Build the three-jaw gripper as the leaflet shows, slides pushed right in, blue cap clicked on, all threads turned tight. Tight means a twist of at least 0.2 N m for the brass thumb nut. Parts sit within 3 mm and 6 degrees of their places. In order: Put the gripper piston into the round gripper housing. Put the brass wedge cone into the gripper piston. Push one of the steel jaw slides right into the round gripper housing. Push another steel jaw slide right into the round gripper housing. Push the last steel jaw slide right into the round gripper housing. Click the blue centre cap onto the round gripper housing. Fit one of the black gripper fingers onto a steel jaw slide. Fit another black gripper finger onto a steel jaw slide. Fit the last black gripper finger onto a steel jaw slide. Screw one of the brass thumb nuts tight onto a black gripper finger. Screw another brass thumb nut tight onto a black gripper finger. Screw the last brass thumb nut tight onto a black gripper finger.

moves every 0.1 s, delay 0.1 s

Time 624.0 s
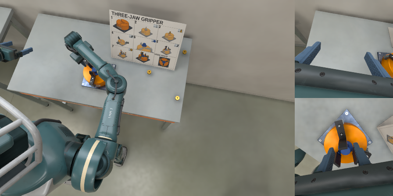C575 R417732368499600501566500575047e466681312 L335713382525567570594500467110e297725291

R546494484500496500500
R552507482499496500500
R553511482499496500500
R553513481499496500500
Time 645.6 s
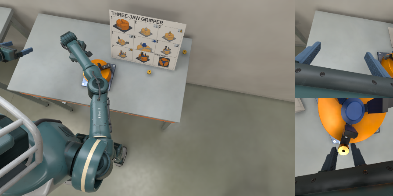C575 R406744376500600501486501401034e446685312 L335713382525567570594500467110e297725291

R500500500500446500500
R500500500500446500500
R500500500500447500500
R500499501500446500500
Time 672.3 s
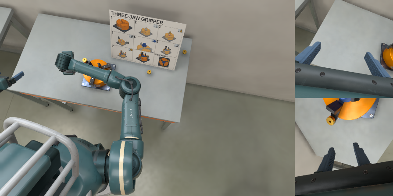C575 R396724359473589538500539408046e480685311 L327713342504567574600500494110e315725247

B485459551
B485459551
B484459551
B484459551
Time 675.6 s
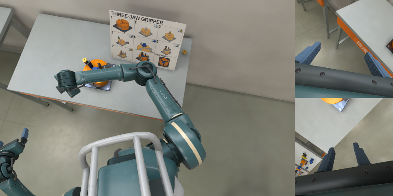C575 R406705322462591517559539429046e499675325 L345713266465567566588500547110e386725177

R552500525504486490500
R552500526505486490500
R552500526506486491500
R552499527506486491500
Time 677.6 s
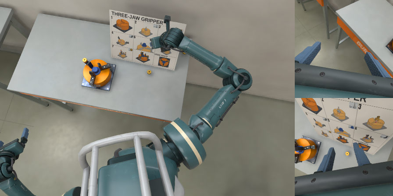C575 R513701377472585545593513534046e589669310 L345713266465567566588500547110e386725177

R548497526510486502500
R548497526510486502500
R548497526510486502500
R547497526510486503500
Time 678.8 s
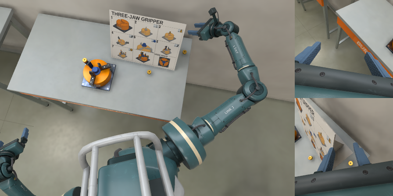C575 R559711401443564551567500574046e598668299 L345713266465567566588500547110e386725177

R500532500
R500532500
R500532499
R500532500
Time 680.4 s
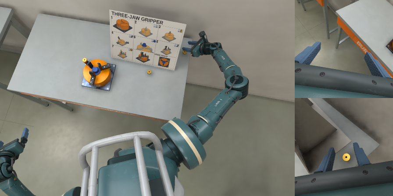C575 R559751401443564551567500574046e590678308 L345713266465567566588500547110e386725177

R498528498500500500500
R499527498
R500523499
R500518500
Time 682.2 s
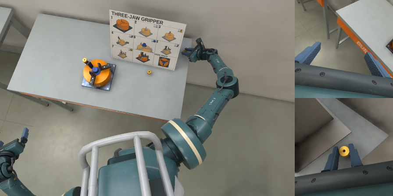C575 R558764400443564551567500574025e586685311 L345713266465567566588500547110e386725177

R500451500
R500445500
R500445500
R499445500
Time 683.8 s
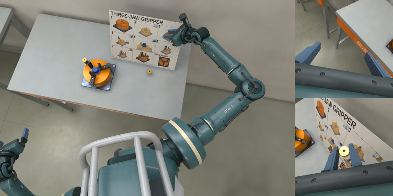C575 R521705391443564551567500575025e596668301 L345713266465567566588500547110e386725177

R446496486e483508521
R447495485e480506522
R446495486
R446496486
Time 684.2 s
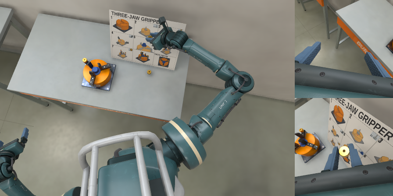C575 R499703385443564551567500575025e589672310 L345713266465567566588500547110e386724177

R446496485
R447495486
R447495486
R446495485
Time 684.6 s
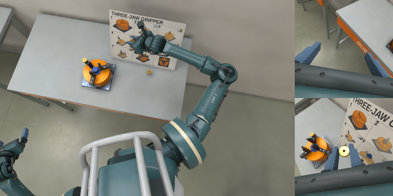C575 R476702379443565551567500575025e575676321 L345713266465567565588500547110e386725177

R446496485e457502519
R448497486
R450500486
R460510489
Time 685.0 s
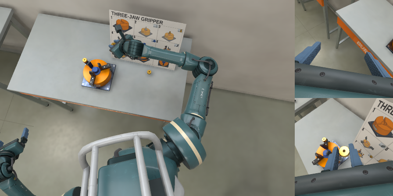C575 R453700374443565551567500575025e557677329 L345713266465567565588500547110e386725177

R472519492
R485527496
R493530498
R498531499
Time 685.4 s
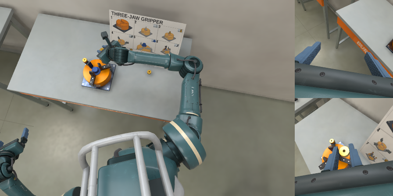C575 R440707370443565551567500574025e545681331 L345713266465567565588500547110e386725177

R500531499
R501532500
R501532500
R501532500e500511497
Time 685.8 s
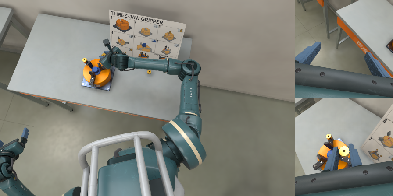C575 R440720370443564551567500575025e545688330 L345713266465567566588500547110e386725177

R500530500
R500527500
R500522499
R501512500
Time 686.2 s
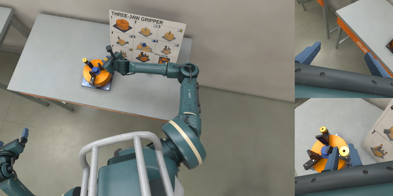C575 R440733370443565551567500575025e545693329 L345713266465567566588500547110e386725177

hold
R500500500
hold
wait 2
R500503499
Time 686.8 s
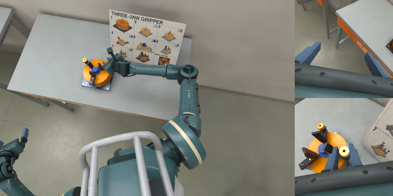C575 R440736370443564551567500575025e545694328 L345713266465567566588500547110e386725177

R500507498
R500509497501499501500
R499509497
R500507499
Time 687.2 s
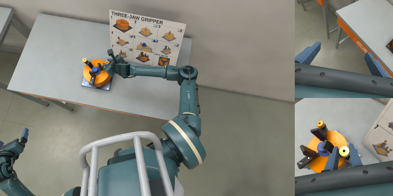C575 R440739369442564551566500575025e545696328 L345713266465567566588500547110e386725177

R500506500
R500506500
R500506500
hold
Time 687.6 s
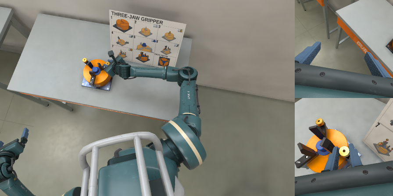C575 R440741369442563551566500575025e545697327 L345713266465567566588500547110e386725177

R500503500
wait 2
R500503500499500500510
R500503500499500500509
hold
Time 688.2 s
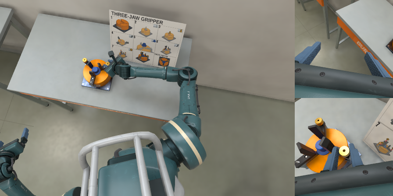C575 R440742369442564551566500575032e545697327 L345713266465567566588500547110e386725177

hold
R500499500500498498500
R500500500499496496500
R500500500498493492500
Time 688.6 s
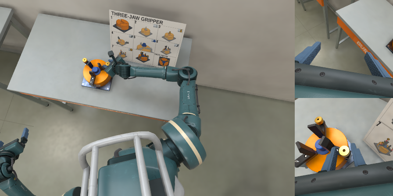C575 R440742369442565550565499576034e545697327 L345713266465567566588500547110e386725177

R500500499497490489500
R500499500496489488500
R500500499496488487500
R500501499496488486500e485483506
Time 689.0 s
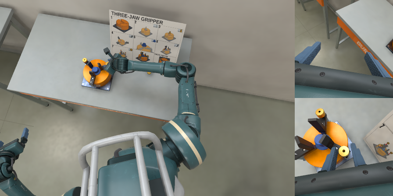C575 R440742369447575538553494585034e542691329 L345713266465567566588500547110e386725177

R501501499496488486500
R501500499496488487500
R501500499496488487500
R500501499496488486500
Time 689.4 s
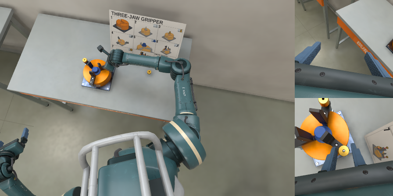C575 R440742369457587525535490593034e535686332 L345713266465567566588500547110e386725177

R501501499496488486500
R501501499496488487500
R501500499496488487500
R501501499496488486500
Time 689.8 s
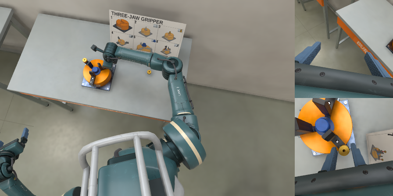C575 R440743368472595513517491598034e526683332 L345713266465567566588500547110e386725177

R501501500496488486500
R501501500496488487500
R501501500496489488500
R501501499497490489500
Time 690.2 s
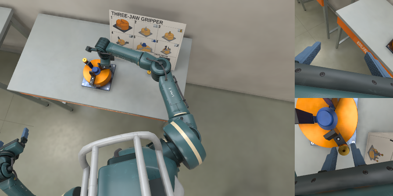C575 R441743368489599504498496600034e514681330 L345713266465567565588500547110e386725177

R501501499498493492500
R501500500499496495500
hold
R500500500
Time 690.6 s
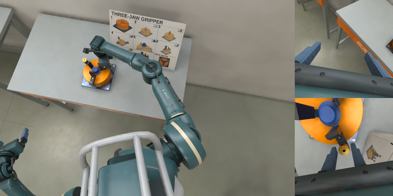C575 R441743368499600500488500599034e504680327 L345713266465567566588500547110e386725177

hold
hold
R500500500500500500466
hold
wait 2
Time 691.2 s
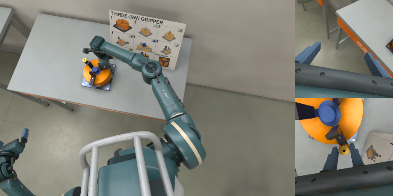C575 R441743368499600500488500599026e504680327 L345713266465567566588500547110e386725177

hold
hold
R499500500500512500500
R499500500500533500500
R499501500500548500500
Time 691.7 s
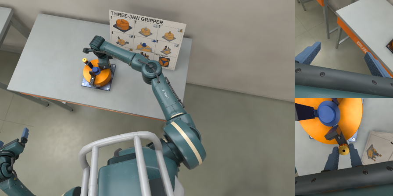C575 R441743368499600500494500600025e504680327 L345713266465567566588500547110e386725177

R499501500500553500500
R499501500500554500500
R499501500500554500500
R499501500500555500500
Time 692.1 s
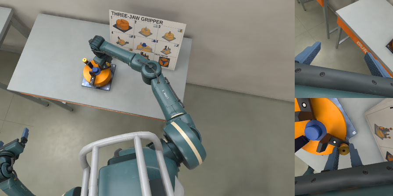C575 R441743368499600500563500578025e503680327 L345713266465567566588500547110e386725177

R499502500500554500500
R499502500500554500500
R499502500500554500500
R499502500500554500500
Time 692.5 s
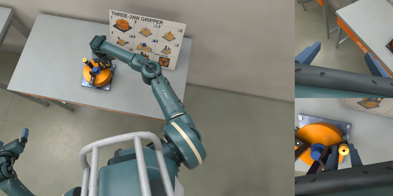C575 R441743368499600500600501510025e503680326 L345713266465567566588500547110e386725177

R499502500500555500500
R499502500500555500500
R499502500500555500500
R499502500500554500500
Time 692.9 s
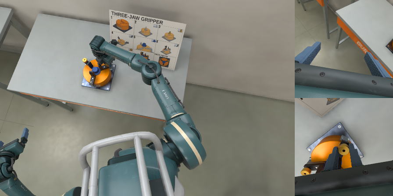C575 R441743368499600500577501436025e503681326 L345713266465567566588500547110e386725177

R499502499500554500500
R499502499500554500500
R499502500500554500500
R499502500500543500500
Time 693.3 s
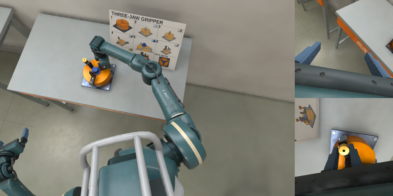C575 R441744368499600501508501400025e504681327 L345713266465567566588500547110e386725177

R499502500500522500500
hold
hold
R499502499500499500510
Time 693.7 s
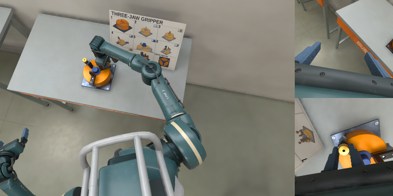C575 R441744368500600501469500405025e503681326 L345713266465567566588500547110e386725177

R499502499500499500508
hold
hold
R500499501500496500500
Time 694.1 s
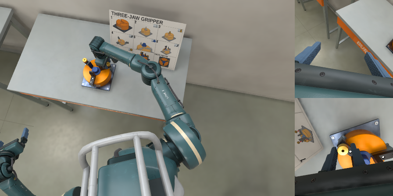C575 R440744368500600500470500405033e503681326 L344713266465567566588500547110e386725177

R500499501500478500500
R500500500500459500500
R500500500500449500500
R500499500500447500500
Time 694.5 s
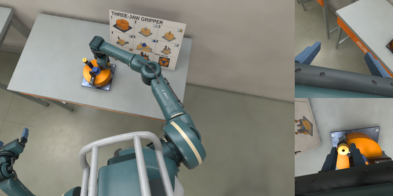C575 R441744368500600500500500400033e503681326 L345713266465567566588500547110e386725177

R500499500500446500500
R500500500500446500500
R500500500500446500500
R500500500500446500500
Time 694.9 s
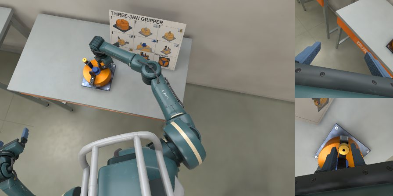C575 R441744368499600500570501429033e503681326 L345713266465567566588500547110e386725177

R500500500500447500500
R500500500500447500500
R500500500500446500500
R500500500500446500500
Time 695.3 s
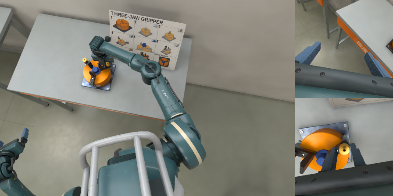C575 R441744368499600500600501499033e503680326 L345713266465567566588500547110e386725177

R500500500500447500500
R500500500500447500500
R500500501500446500500
R500500501500446500500
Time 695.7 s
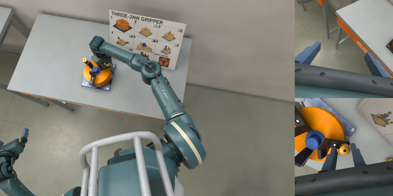C575 R441744368499600500572500569033e503680326 L345713266465567566588500547110e386725177

R500500500500447500500
R500500499500446500500
R500500500500446500500
R500500500500446500500
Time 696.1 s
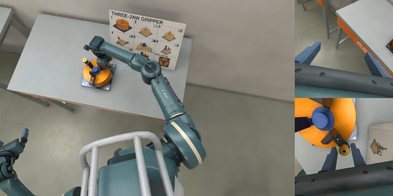C575 R441744368499600501502499600033e503680327 L345713266465567566588500547110e386725177

R500500500500447500500
R500500500500446500500
R500500500500446500500
R500500500500446500500
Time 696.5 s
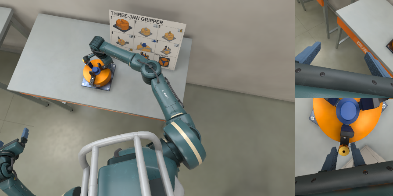C575 R441744368499600501431499572033e503680327 L345713266465567566588500547110e386725177

R500500500500447500500
R500500500500447500500
R500500500500447500500
R500500500500446500500
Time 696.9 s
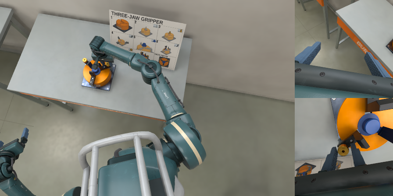C575 R441744368499600501400499503033e504680327 L345713266465567566588500547110e386725177

R500500500500446499500
R500500500500450499500
R500500500500468500500
hold
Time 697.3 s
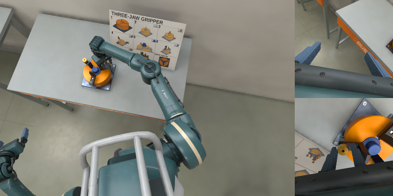C575 R441744368500600500426500433033e503679326 L345713266465567566588500547110e386725177

R500500500500498500500
R500500500
hold
R500500500500500500466
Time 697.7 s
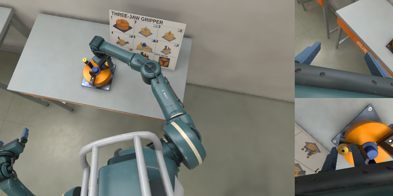C575 R441744368499600500434500425033e503679327 L345713266465567566588500547110e386725177

hold
hold
hold
R499500500500504500500
